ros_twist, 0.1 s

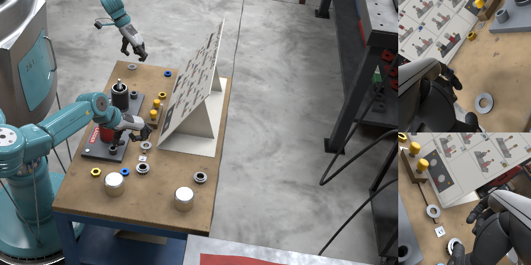R 472 -154 94, 1 0 -100, 87 50 1, 26, tips 16 18 107, 16 75 108, 6 44 74. L 356 341 33, 1 0 -100, -91 41 -1, 29, tips 16 -17 107, 16 -77 107, 6 -44 74. Base. Camera 729 -1095 1123, -4 71 -71, 99 14 8

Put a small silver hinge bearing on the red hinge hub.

right_twist: {linear: {x: 0.107, y: -0.085, z: -0.108}, angular: {x: 0.03, y: 0.03, z: -0.26}}
right_gripper: {position: 0.021}
right_thumb: {thumb_x: 0.000, thumb_y: 0.000, thumb_z: 0.000}
right_index: {index_x: 0.000, index_y: 0.000, index_z: 0.000}
right_middle: {middle_x: 0.000, middle_y: 0.000, middle_z: 0.000}
left_twist: {linear: {x: 0.000, y: 0.000, z: 0.000}, angular: {x: 0.00, y: 0.00, z: 0.00}}
left_gripper: {position: 0.028}
left_thumb: {thumb_x: 0.000, thumb_y: 0.000, thumb_z: 0.000}
left_index: {index_x: 0.000, index_y: 0.000, index_z: 0.000}
left_middle: {middle_x: 0.000, middle_y: 0.000, middle_z: 0.000}
cmd_vel: {linear: {x: 0.000, y: 0.000}, angular: {z: 0.00}}
